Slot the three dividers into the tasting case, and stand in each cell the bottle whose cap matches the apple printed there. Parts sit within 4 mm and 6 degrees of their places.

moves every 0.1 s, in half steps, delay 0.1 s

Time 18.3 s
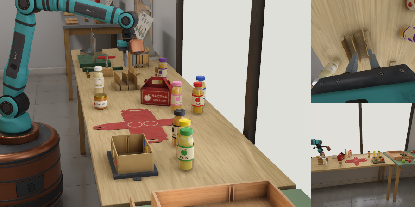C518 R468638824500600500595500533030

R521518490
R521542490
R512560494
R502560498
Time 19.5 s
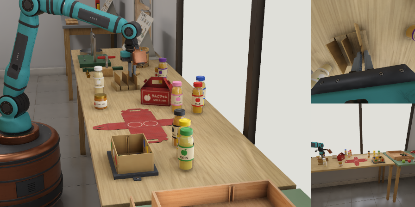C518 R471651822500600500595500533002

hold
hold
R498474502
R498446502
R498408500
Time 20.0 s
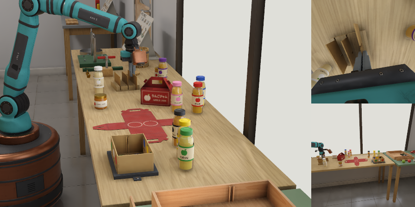C518 R471649822500600500595500533002

R497384495
R490374481500502500500
R482378461
R472396434500504500500
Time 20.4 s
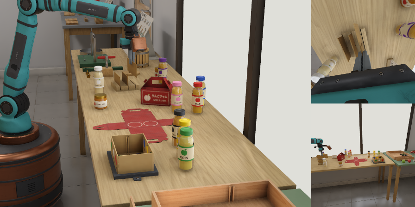C518 R470629820500600500595500532002

R464416414500504500500
R456440396500506500500
R452456386
R449472382498506502500
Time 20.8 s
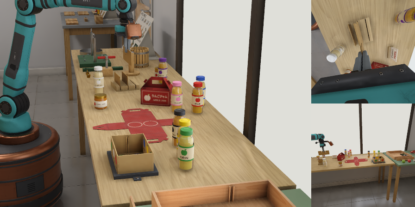C518 R465616807500600500595500530002

R447484381
R448494379498506502500
R448498379500504500500
R448500379500504500500
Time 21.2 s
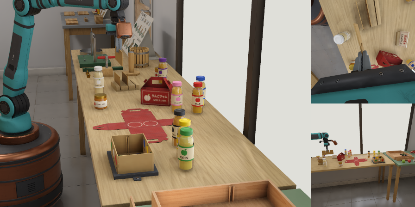C518 R456613785500600500596500527002

R448500379498504500500
R447502381498506500500
R449502382
R452502386498504500500
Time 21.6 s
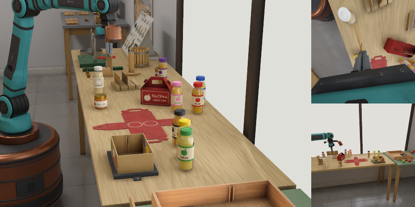C518 R446613760500600500597500523002

R456502398498504502500
R465500422
R475500447
R486498472500502500500
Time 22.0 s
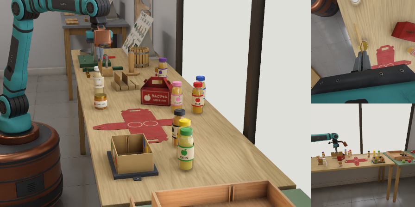C518 R439614743500600500598500521002

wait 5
R497496503
hold
hold
B501499500
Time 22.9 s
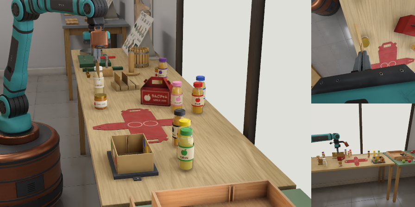C518 R438614740500600500598500521002

B502494500
B505487500
B508479500
B511473500
